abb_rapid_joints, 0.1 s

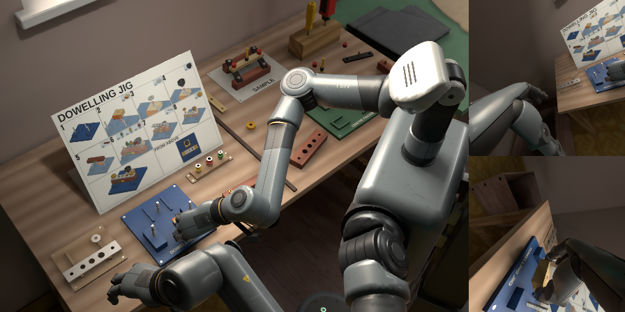R joints 75 17 -93 104 16 -79 44, 500 155 77, 57 -37 -74, 52 85 -2, 29, tips 16 16 123, 26 76 125, 6 45 63, -14 43 56. L joints -52 75 69 136 88 -71 23, 394 436 280, 0 0 -100, -100 0 0, 96, tips 17 13 122, 29 -106 123, 6 -107 125, -18 -107 121. Torso joints 657. Base. Camera 56 770 1226, 29 -58 -76, -89 -46 1
T_ROB_R: MoveAbsJ [74.6,17.4,-93.2,103.6,15.6,-78.9,44.3], vmax, fine, tool0;
T_ROB_R: g_MoveTo 28.5;
T_ROB_R: Set_thumb [16.3,15.5,123.5];
T_ROB_R: Set_index [26.2,75.7,124.9];
T_ROB_R: Set_middle [5.6,45.4,63.4];
T_ROB_R: Set_ring [-13.5,42.6,56.4];
T_ROB_L: MoveAbsJ [-52.5,75.4,68.9,136.3,88.1,-71.4,23.1], vmax, fine, tool0;
T_ROB_L: g_MoveTo 96.0;
T_ROB_L: Set_thumb [16.9,12.7,121.9];
T_ROB_L: Set_index [29.1,-106.0,123.5];
T_ROB_L: Set_middle [5.6,-107.0,124.6];
T_ROB_L: Set_ring [-18.0,-107.0,121.0];
Set_torso [656.7];
Set_base [0.0,0.0,0.0];

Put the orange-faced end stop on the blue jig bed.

T_ROB_R: MoveAbsJ [71.9,25.4,-85.3,110.1,27.6,-72.5,40.0], vmax, fine, tool0;
T_ROB_R: g_MoveTo 13.0;
T_ROB_R: Set_thumb [20.0,35.9,120.3];
T_ROB_R: Set_index [24.2,54.9,119.9];
T_ROB_R: Set_middle [5.6,45.4,63.3];
T_ROB_R: Set_ring [-13.4,42.6,56.3];
